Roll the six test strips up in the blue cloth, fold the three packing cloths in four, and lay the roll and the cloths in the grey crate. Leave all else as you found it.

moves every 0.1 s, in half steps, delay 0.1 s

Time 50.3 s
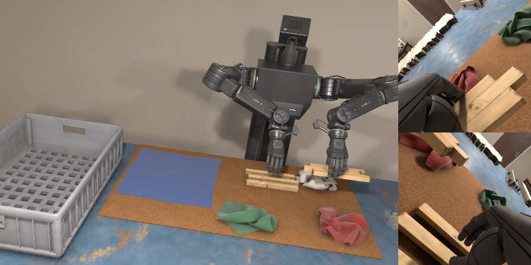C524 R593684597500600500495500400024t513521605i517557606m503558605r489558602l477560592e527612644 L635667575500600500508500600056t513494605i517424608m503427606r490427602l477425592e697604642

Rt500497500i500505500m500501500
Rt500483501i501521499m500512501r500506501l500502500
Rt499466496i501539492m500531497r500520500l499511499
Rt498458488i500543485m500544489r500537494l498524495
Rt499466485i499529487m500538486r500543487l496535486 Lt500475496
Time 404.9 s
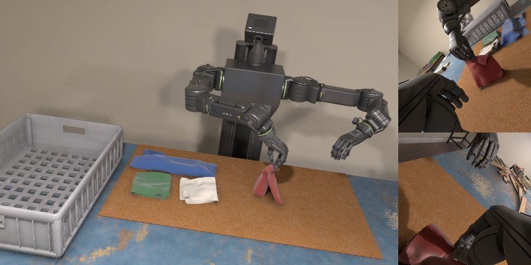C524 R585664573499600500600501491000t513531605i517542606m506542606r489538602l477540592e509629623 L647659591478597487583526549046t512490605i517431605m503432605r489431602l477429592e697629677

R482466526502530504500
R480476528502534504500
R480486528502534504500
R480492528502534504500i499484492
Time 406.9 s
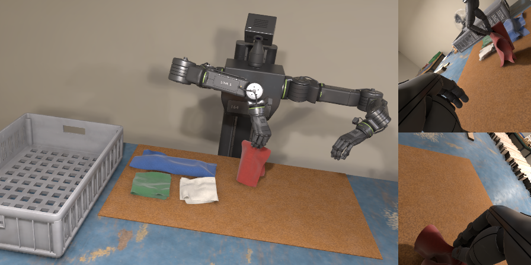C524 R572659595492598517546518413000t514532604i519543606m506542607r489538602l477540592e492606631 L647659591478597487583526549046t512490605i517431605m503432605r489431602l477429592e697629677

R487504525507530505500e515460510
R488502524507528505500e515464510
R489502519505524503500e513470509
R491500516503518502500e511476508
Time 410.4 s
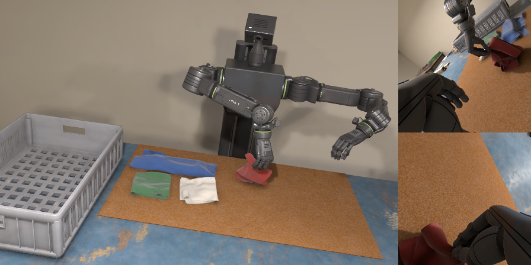C524 R575675582484593533540537416000t514532604i519543606m506541607r489538602l477540592e507613625 L647659591478597487583526549046t512490605i517431605m503432605r489431602l477429592e697629677

R489524467500508500500
R490526469500508500500
R490526469500510500500
R490528469500510500500
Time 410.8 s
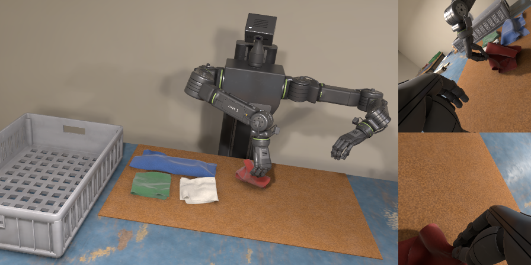C524 R573679576485593535535538414000t514532604i519543606m506541607r489538602l477540592e510617624 L647659591478597487583526549046t512490605i517431605m503432605r489431602l477429592e697629677

R491526471498510499500
R491526471498510499500
R492522477
R493516483499506502500
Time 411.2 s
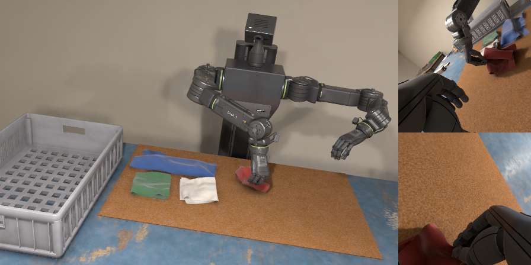C524 R572684570488593536530538413000t514532604i519543606m506541607r489538602l477540592e513621623 L647659591478597487583526549046t512490605i517431605m503432605r489431602l477429592e697629677

hold
R497502498
hold
R499498502498500499500
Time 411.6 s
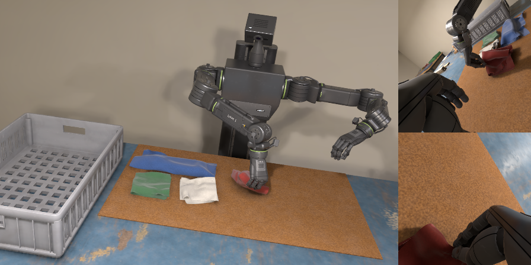C524 R571687568488593536528538412000t514532604i519543606m506541607r489538602l477540592e514623623 L647659591478597487583526549046t512490605i517431605m503432605r489431602l477429592e697629677

Re504494501
hold
R498498503
hold
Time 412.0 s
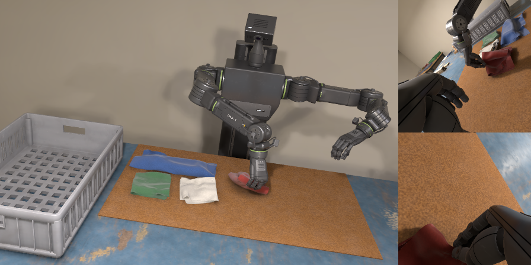C524 R571687567488593535528537412000t514532604i519543606m506541607r489538602l477540592e515622623 L647659591478597487583526549046t512490605i517431605m503432605r489431602l477429592e697629677

R496500502
R497504498494502498500
R496510492490502497500
R495514489483502496500
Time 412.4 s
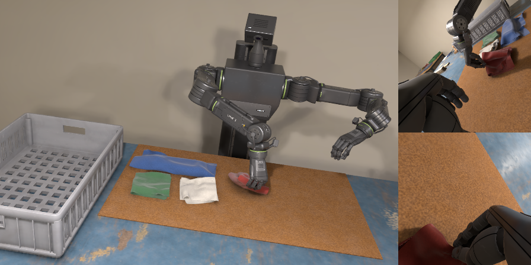C524 R571687567489593534528536411000t514532604i519543606m506541607r489538602l477540592e514622623 L647659591478597487583526549046t512490605i517431605m503432605r489431602l477429592e697629677

R495516487482502494500
R495518487482504494500
R495518487482504494500
R494516488483504493500
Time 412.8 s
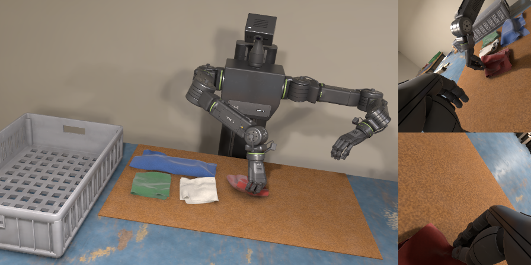C524 R571690564492597525527526407000t514532604i519543606m506541607r489538602l477540592e512623623 L647659591478597487583526549046t512490605i517431605m503432605r489431602l477429592e697629677

R494512491485502494500
R496506495
hold
hold
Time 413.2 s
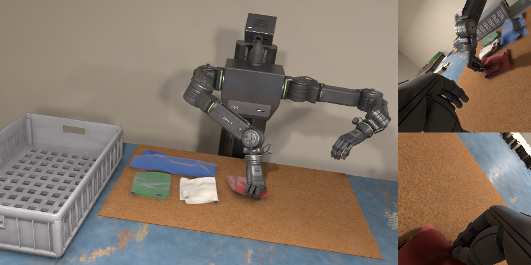C524 R570692562495598517526518405000t514532604i519543606m506541607r489538602l477540592e510623623 L647659591478597487583526549046t512490605i517431605m503432605r489431602l477429592e697629677

R499500502
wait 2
R497498500i497484493
R498498499t500516493i498493497m498498497r500507501l498506501
R500496497t499496499i499512501m498512500r499519502l497515502
R501496496t499482500i500520500m499521499r499523500l499523501
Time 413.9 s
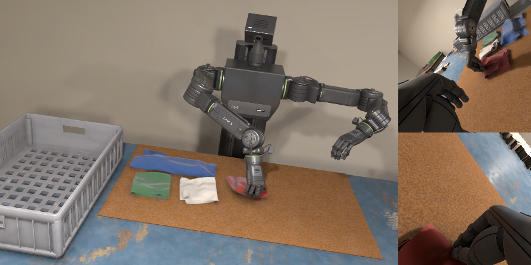C524 R570692562495598517526518405000t514532604i518543606m506542606r489539602l476541592e510624623 L647659591478597487583526549046t512490605i517431605m503432605r489431602l477429592e697629677

Rt499478501i499519500m499518499r501520499l502521499
R500496497t499483501i500514499m499514499r501511499
R500494497t500493500r501506499l502506499
R501494496t500499500
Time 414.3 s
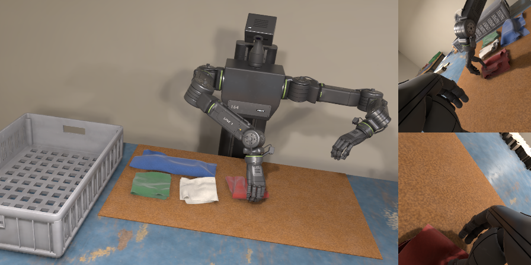C524 R570692561495598517526518405036t513514605i517563606m504563605r489564602l476565592e510624623 L647659591478597487583526549046t512490605i517431605m503432605r489431602l477429592e697629677

hold
R500496497
R500496497
R500496497
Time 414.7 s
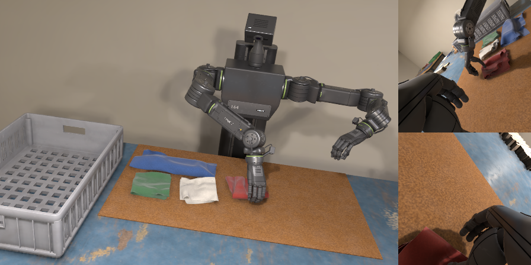C524 R571692560495598517526518405040t513513605i518566605m503566605r489566602l477568592e511624623 L647659591478597487583526549046t512490605i517431605m503432605r489431602l477429592e697629677

R500496497
R500496497
R500496497
R500496497
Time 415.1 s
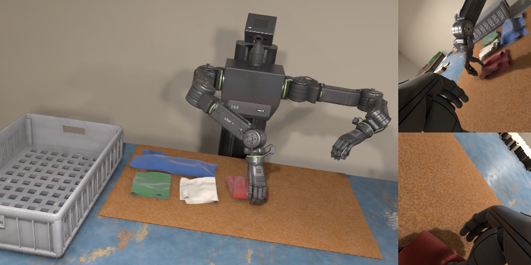C524 R571691559495598517526518405040t513513605i518566605m503566605r489566602l477568592e512624623 L647659591478597487583526549046t512490605i517431605m503432605r489431602l477429592e697629677

R500494497
hold
R499496502
hold
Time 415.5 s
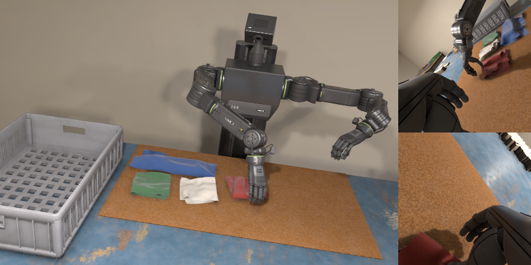C524 R571690558495598517526518405040t513513605i518566605m503566605r489566602l477568592e513625623 L647659591478597487583526549046t512490605i517431605m503432605r489431602l477429592e697629677

hold
R498486503
R498472503
R495452504
R491440506498500499500e489464505
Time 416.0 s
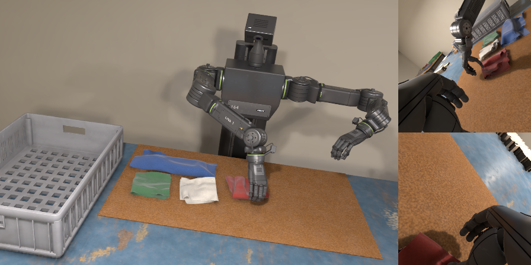C524 R571689558495598517526518405040t513513605i518566605m503566605r489566602l477568592e512624623 L647659590478597487583526549046t512490605i517431605m503432605r489431602l477429592e697629677

R476438510494498498500
R461442517490498497500
R448452522488496496500
R439460523488496496500
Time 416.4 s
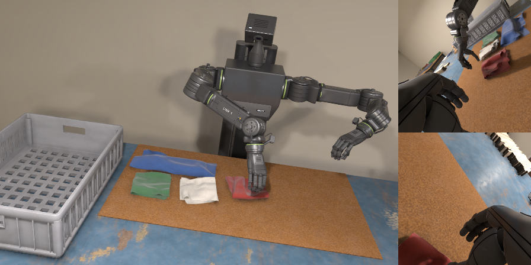C524 R568679559496599514527515405040t513513605i518566605m503566605r489566602l477568592e507617624 L647659591477597487583526549046t512490605i517431605m503432605r489431602l477429592e697629677

R435466525487494494500
R434468524486494495500
R434468527486494495500e424478532
R435468525488496496500e429478535
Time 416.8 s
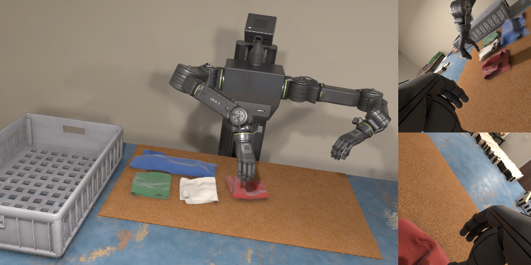C524 R558673563498600506530506405040t513513605i518566605m503566605r489566602l477568592e493612629 L647659591477597487583526549046t512490605i517431605m503432605r489431602l477429592e697629677

R435470525488496496500e432480537
R438472525488496496500
R443474521489496495500
R453478518491496496500
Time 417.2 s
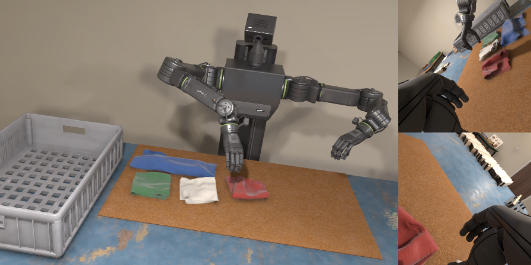C524 R547668566500600497533497406040t513513605i518566605m503566605r489566602l477568592e480608635 L647659591477597487583526549046t512490605i517431605m503432605r489431602l477429592e697629677

R464482513492496497500
R475486511
R485492507
R492496504
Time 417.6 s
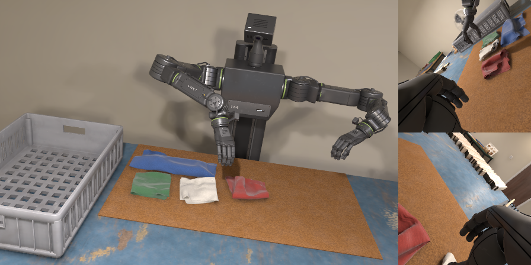C524 R540664569503600492535492407040t513513605i518566605m503566605r489566602l477568592e473608640 L647659591478597487583526549046t512490605i517431605m503432605r489431602l477429592e697629677

hold
hold
hold
R488502499
R476502493502502501500
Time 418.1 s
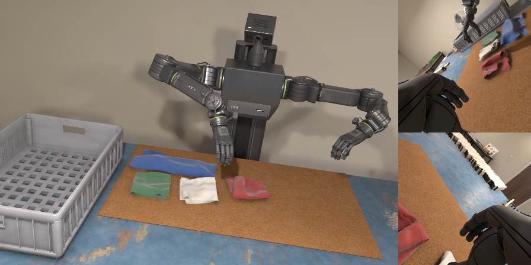C524 R540664569502600492535492407040t513513605i518566605m503566605r489566602l477568592e472608641 L647659591478597487583526549046t512490605i517431605m503432605r489431602l477429592e697629677

R457506484506502502500
R443508477510504503500
R432510471510504503500
R429510469512506504500e493510503
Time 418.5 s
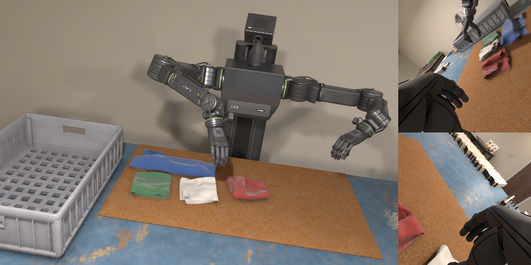C524 R534665567501600495534495406040t513513605i518566605m503566605r489566602l477568592e470609642 L647659591478597487583526549046t512490605i517431605m503432605r489431602l477429592e697629677

R426510470511506505500e494512501
R426510470511506505500e500510497
R424510468511504505500e501514496
R426510470512504504500
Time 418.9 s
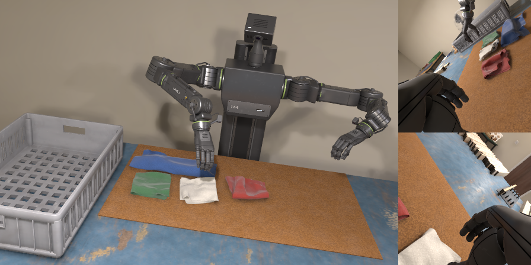C524 R522667561499600503531503405040t513513605i518566605m503566605r489566602l477568592e469611642 L647659591478597487583526549046t512490605i517431605m503432605r489431602l477429592e697629677

R429510472510504503500
R437510475509504504500
R445508478508504503500
R456506483508504503500
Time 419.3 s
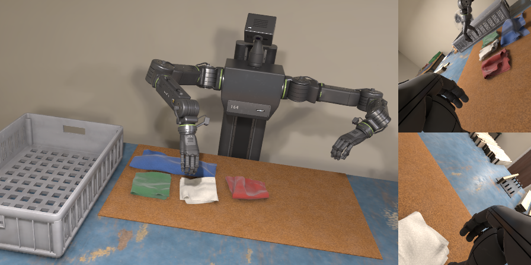C524 R509669556498600509529510405040t513513605i518566605m503566605r489566602l477568592e469614641 L647659591478597487583526549046t512490605i517431605m503432605r489431602l477429592e697629677

R466504486
R476502493503502502500
R485502497
R493500500
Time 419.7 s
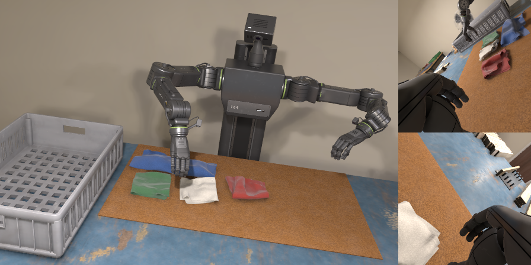C524 R503670553497599513527514405040t513513605i518566605m503566605r489566602l477568592e471616639 L647659591478597487583526549046t512490605i517431605m503432605r489431602l477429592e697629677

hold
hold
L487500501500498500500t500497500i500503500m500503500r500503500l500501500
L471504499501494498500t500495500i500505500m500505500r500505500l500503500
